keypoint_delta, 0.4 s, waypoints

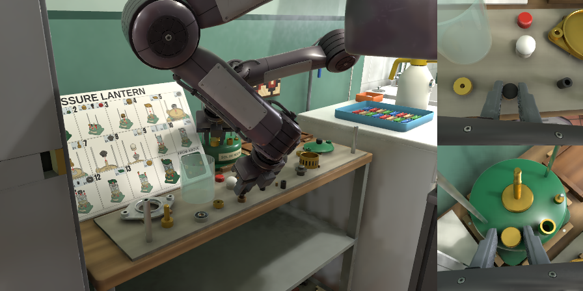R -14 345 1028, -4 81 59, 100 0 8, 34. L 60 388 785, -32 81 49, 84 0 54, 20. Base. Camera 433, 0 33 94, 100 0 0

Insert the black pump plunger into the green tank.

R549499527423501415386502488 L500501501496499497504499502 B500500500
